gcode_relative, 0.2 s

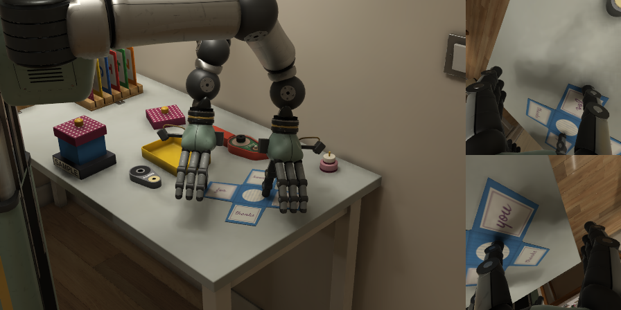R 480 -27 41, -13 -34 -93, 23 -92 31, 126, tips 0 -78 144, 23 74 147, 0 74 147, -23 74 147. L 303 37 46, -13 -37 -92, 26 88 -39, 126, tips 0 76 145, 23 -74 146, 0 -74 146, -23 -74 147. Base. Camera 242 -1202 807, 10 87 -48, 99 -13 -2

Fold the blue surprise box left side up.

T1 G91 G1 X0.0 Y0.4 Z0.1 A0.0 B0.0 C0.0 S118.0
T1 M100 (thumb) 0.0 1.1 0.7
T2 G91 G1 X-2.5 Y1.2 Z10.2 A-2.3 B-5.3 C0.1 S126.1
